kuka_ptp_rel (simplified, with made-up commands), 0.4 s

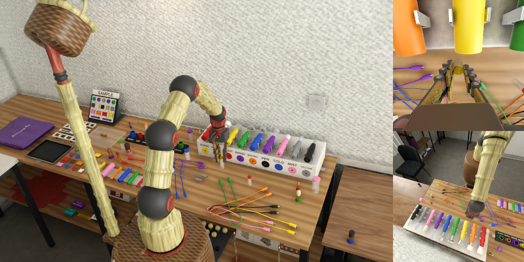R joints -6 32 30 77 0 41 5, 669 63 67, -1 0 -100, 2 -100 0, 22. Torso joints 246. Base. Camera -702 -671 1319, 70 44 -57, 46 -88 -11

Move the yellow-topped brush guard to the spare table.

PTP_REL {A1 0.02, A2 -0.91, A3 -0.32, A4 0.34, A5 0.01, A6 0.88, A7 -0.03}
GRIP(17.7)
